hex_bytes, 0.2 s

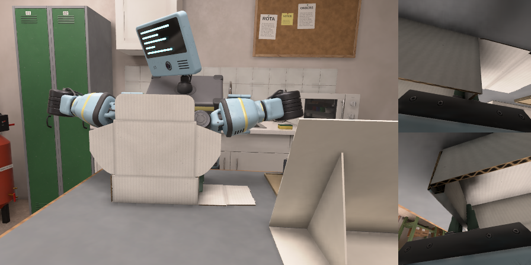R -227 257 713, -3 85 -52, 100 0 -6, 10. L 4 278 726, -1 87 -50, 100 0 -3, 2. Base. Camera 300, 0 15 99, 100 -2 0

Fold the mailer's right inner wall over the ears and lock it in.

83B8028667F47EB7FCC86800800800800800800FF9800800800
